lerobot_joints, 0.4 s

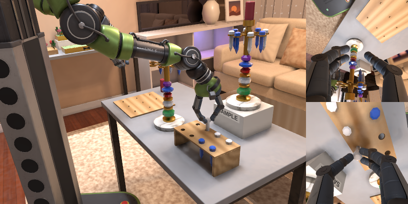R joints -20 10 63 -18 -34 -153, 543 -69 121, 2 0 -100, -100 -9 -2, 13, tips 0 -16 145, 12 13 146, -12 14 146. L joints -22 -54 130 -45 -63 -69, 220 238 269, 31 -14 -94, 42 91 0, 31, tips 0 25 145, 12 -24 147, -12 -24 147. Torso joints 827. Base. Camera 379 -888 538, -3 92 -39, 100 1 -7
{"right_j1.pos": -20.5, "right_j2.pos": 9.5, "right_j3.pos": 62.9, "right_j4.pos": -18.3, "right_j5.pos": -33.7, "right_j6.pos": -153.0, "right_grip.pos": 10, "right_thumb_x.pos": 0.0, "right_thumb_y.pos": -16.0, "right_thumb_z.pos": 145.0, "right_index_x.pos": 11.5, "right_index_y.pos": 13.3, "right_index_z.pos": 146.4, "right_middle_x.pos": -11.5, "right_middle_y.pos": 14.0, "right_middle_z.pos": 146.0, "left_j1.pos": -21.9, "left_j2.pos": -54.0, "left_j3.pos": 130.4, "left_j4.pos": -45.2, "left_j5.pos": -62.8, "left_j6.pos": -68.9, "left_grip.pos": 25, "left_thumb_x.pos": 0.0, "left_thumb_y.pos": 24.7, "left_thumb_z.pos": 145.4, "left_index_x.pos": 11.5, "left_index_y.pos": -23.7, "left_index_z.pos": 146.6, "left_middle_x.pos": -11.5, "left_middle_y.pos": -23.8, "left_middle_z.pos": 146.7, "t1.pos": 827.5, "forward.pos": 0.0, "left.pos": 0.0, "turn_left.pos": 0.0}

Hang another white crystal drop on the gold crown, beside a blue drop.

{"right_j1.pos": -23.0, "right_j2.pos": 3.1, "right_j3.pos": 90.8, "right_j4.pos": -13.3, "right_j5.pos": -54.6, "right_j6.pos": -159.7, "right_grip.pos": 0, "right_thumb_x.pos": 0.0, "right_thumb_y.pos": -6.5, "right_thumb_z.pos": 142.0, "right_index_x.pos": 11.5, "right_index_y.pos": 4.3, "right_index_z.pos": 143.4, "right_middle_x.pos": -11.5, "right_middle_y.pos": 7.4, "right_middle_z.pos": 143.3, "left_j1.pos": -21.8, "left_j2.pos": -54.0, "left_j3.pos": 130.4, "left_j4.pos": -45.2, "left_j5.pos": -62.7, "left_j6.pos": -69.0, "left_grip.pos": 24, "left_thumb_x.pos": 0.0, "left_thumb_y.pos": 24.0, "left_thumb_z.pos": 145.8, "left_index_x.pos": 11.5, "left_index_y.pos": -24.0, "left_index_z.pos": 146.8, "left_middle_x.pos": -11.5, "left_middle_y.pos": -23.8, "left_middle_z.pos": 146.8, "t1.pos": 827.5, "forward.pos": 0.0, "left.pos": 0.0, "turn_left.pos": 0.0}
